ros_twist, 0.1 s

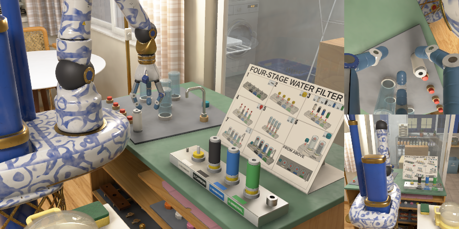R 328 44 143, -2 -3 -100, -44 90 -2, 48, tips 0 -32 147, 28 16 146, -28 16 147. Base. Camera -338 -1121 659, 51 77 -38, 83 -55 -1

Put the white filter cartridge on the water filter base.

twist: {linear: {x: -0.012, y: 0.180, z: -0.025}, angular: {x: 0.03, y: 0.02, z: 0.47}}
gripper: {position: 0.048}
thumb: {thumb_x: 0.000, thumb_y: 0.000, thumb_z: 0.000}
index: {index_x: 0.000, index_y: 0.000, index_z: 0.000}
middle: {middle_x: 0.000, middle_y: 0.000, middle_z: 0.000}
cmd_vel: {linear: {x: 0.000, y: 0.000}, angular: {z: 0.00}}
